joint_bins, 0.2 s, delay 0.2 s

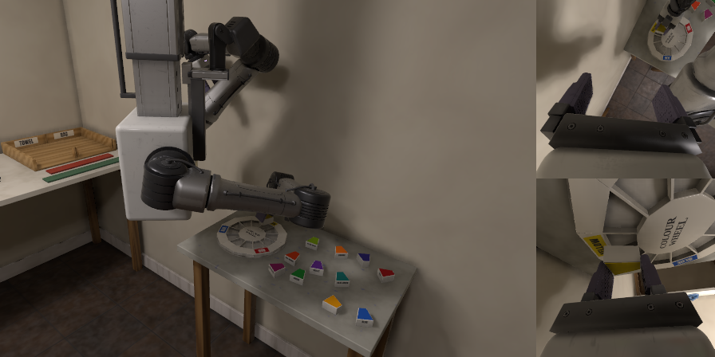R joints 79 1 -104 98 -89 59 -39, 336 159 849, -27 28 -92, -73 -68 0, 44. L joints 134 -14 43 137 40 111 -164, 130 374 1297, 50 -4 -87, -39 -90 -18, 94. Torso joints 465. Base. Camera 181 -1030 1534, 12 91 -41, 99 -11 5

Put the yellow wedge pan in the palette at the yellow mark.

125 127 126 126 126 126 127 92 128 128 128 128 128 128 128 255 128 128 128 128
